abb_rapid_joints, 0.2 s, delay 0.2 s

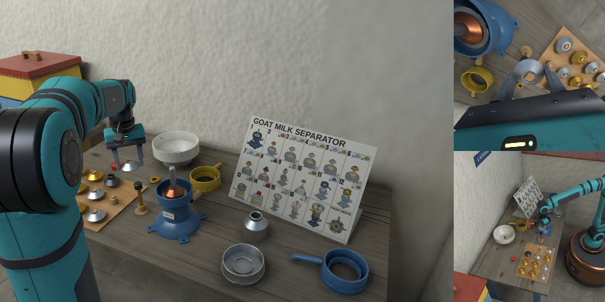R joints -30 -1 108 0 73 -15, 555 292 185, 0 0 -100, -71 71 1, 57. Camera -104 -331 724, 79 35 -50, 41 -91 0
MoveAbsJ [-30.5,-1.1,108.1,0.3,73.0,-14.7], vmax, fine, tool0;
g_MoveTo 57.0;

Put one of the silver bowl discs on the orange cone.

MoveAbsJ [-20.2,-5.9,108.2,-0.1,77.8,-24.8], vmax, fine, tool0;
g_MoveTo 47.5;
